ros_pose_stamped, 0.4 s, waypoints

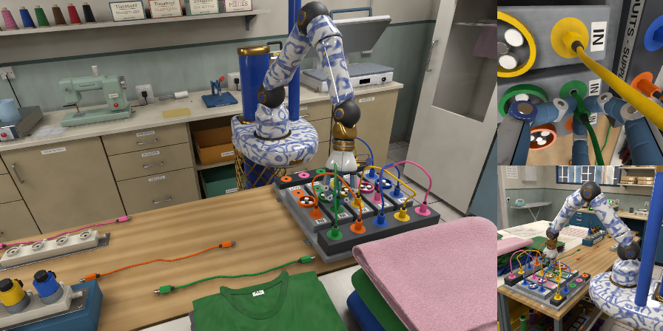R 545 28 84, 28 -19 -94, 80 -50 34, 9, tips 0 -13 143, 11 7 143, -11 6 143. Base. Camera 1168 -388 612, -85 21 -48, 27 96 -7
pose: {position: {x: 0.5449, y: 0.0284, z: 0.0841}, orientation: {x: 0.862, y: 0.477, z: 0.077, w: 0.153}}
gripper: {position: 0.0094}
thumb: {thumb_x: 0.0000, thumb_y: -0.0126, thumb_z: 0.1434}
index: {index_x: 0.0113, index_y: 0.0065, index_z: 0.1431}
middle: {middle_x: -0.0106, middle_y: 0.0063, middle_z: 0.1431}
base: {forward: 0.0000, left: 0.0000, turn_left: 0.000}

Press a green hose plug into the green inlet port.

pose: {position: {x: 0.5449, y: 0.0286, z: 0.0756}, orientation: {x: 0.861, y: 0.478, z: 0.078, w: 0.154}}
gripper: {position: 0.0283}
thumb: {thumb_x: 0.0000, thumb_y: 0.0134, thumb_z: 0.1253}
index: {index_x: -0.0227, index_y: -0.0124, index_z: 0.1101}
middle: {middle_x: 0.0244, middle_y: -0.0106, middle_z: 0.1101}
